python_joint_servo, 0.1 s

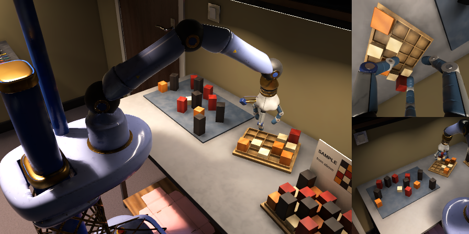R joints 28 51 3 72 7 51 -53, 615 -237 118, 15 6 -99, 91 38 16, 56, tips 0 -35 146, 31 18 147, -31 18 147. Torso joints 567. Base. Camera -239 -808 817, 49 67 -57, 80 -60 -2
arm.servo_j([0.482, 0.887, 0.045, 1.258, 0.114, 0.892, -0.917])
arm.gripper.move(0.056)
arm.move_thumb(0.000, -0.035, 0.146)
arm.move_index(0.031, 0.018, 0.147)
arm.move_middle(-0.031, 0.018, 0.147)
torso.move(0.567)
base.move(0.000, 0.000, 0.000)

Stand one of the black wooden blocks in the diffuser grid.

arm.servo_j([0.397, 0.839, 0.045, 1.342, 0.115, 0.845, -0.830])
arm.move_thumb(0.000, -0.036, 0.146)
arm.move_index(0.032, 0.018, 0.147)
arm.move_middle(-0.031, 0.018, 0.146)
